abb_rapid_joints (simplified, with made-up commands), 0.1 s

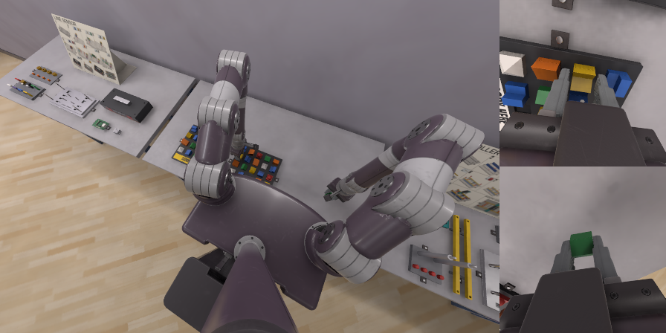R joints 11 48 26 117 2 -11 10, 323 -244 82, 1 -1 -100, -40 -92 1, 29. L joints 16 66 7 123 1 -17 77, 315 262 43, 0 1 -100, 100 7 0, 38. Torso joints 887. Base. Camera -8 26 887, 32 17 -93, 47 -88 0
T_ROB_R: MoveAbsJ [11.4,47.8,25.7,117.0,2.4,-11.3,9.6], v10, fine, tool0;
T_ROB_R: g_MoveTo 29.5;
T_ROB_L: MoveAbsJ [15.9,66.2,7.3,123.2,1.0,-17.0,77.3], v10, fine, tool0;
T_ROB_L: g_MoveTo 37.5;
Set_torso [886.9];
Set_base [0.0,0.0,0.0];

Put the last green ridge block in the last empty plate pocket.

T_ROB_R: MoveAbsJ [-0.8,46.1,28.2,119.8,0.3,-14.9,32.7], v500, fine, tool0;
T_ROB_R: g_MoveTo 16.5;
T_ROB_L: MoveAbsJ [16.4,60.5,6.9,127.3,0.9,-15.1,76.9], v300, fine, tool0;
Set_base [0.0,-0.1,0.0];
